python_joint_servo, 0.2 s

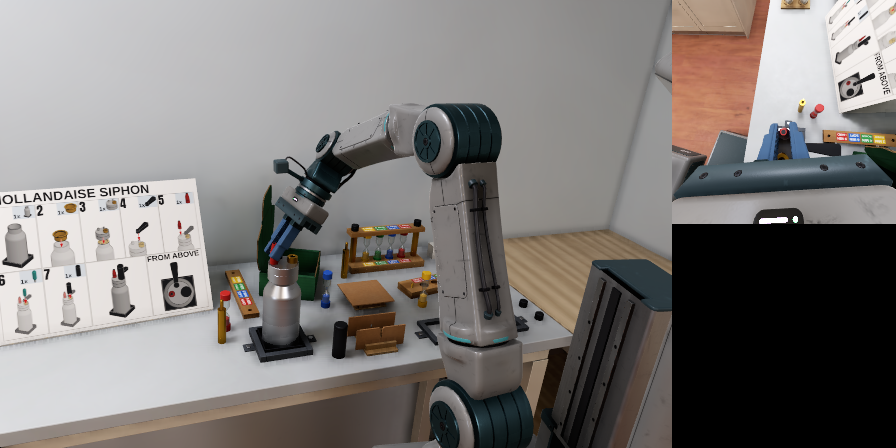R joints 76 17 3 98 36 71 74, 313 -419 215, 54 19 -82, 33 -95 0, 15. Torso joints 487. Base. Camera 405 579 689, -19 -91 -38, -98 18 7
arm.servo_j([1.335, 0.292, 0.056, 1.710, 0.628, 1.242, 1.289])
arm.gripper.move(0.015)
torso.move(0.487)
base.move(0.000, 0.000, 0.000)

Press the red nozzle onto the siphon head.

arm.servo_j([1.335, 0.293, 0.056, 1.713, 0.631, 1.238, 1.285])
arm.gripper.move(0.007)
